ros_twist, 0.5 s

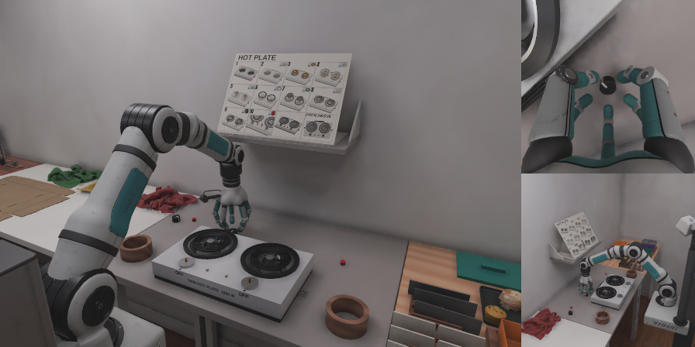R 689 36 42, 0 0 -100, 100 -1 0, 54, tips 0 -35 147, 34 -11 147, 21 29 147, -20 28 147, -34 -11 147. Base. Camera -232 -540 609, 84 43 -33, 45 -89 -1

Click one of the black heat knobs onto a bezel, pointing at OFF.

twist: {linear: {x: 0.000, y: 0.001, z: -0.032}, angular: {x: -0.01, y: -0.01, z: 0.17}}
gripper: {position: 0.043}
thumb: {thumb_x: 0.000, thumb_y: 0.012, thumb_z: 0.000}
index: {index_x: -0.011, index_y: 0.002, index_z: 0.000}
middle: {middle_x: -0.006, middle_y: -0.007, middle_z: 0.000}
ring: {ring_x: 0.006, ring_y: -0.010, ring_z: 0.000}
little: {little_x: 0.009, little_y: 0.005, little_z: -0.001}
cmd_vel: {linear: {x: 0.000, y: 0.000}, angular: {z: 0.000}}
